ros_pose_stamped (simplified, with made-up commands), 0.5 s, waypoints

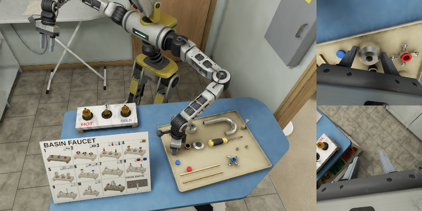R 498 -318 297, 46 12 -88, 24 -97 0, 52. L 392 483 29, 0 0 -100, -87 -50 0, 63. Base. Camera 922 748 1040, -52 -38 -76, -63 77 5
right_pose: {position: {x: 0.4979, y: -0.3184, z: 0.2966}, orientation: {x: -0.962, y: -0.117, z: -0.245, w: 0.032}}
right_gripper: {position: 0.0516}
left_pose: {position: {x: 0.3918, y: 0.4831, z: 0.0290}, orientation: {x: 0.866, y: -0.501, z: -0.001, w: 0.000}}
left_gripper: {position: 0.0629}
base: {forward: 0.0000, left: 0.0000, turn_left: 0.000}

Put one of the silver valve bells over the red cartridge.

right_pose: {position: {x: 0.4979, y: -0.3186, z: 0.2963}, orientation: {x: -0.962, y: -0.117, z: -0.245, w: 0.032}}
left_pose: {position: {x: 0.3910, y: 0.4826, z: 0.0277}, orientation: {x: 0.866, y: -0.501, z: 0.000, w: 0.000}}
left_gripper: {position: 0.0439}
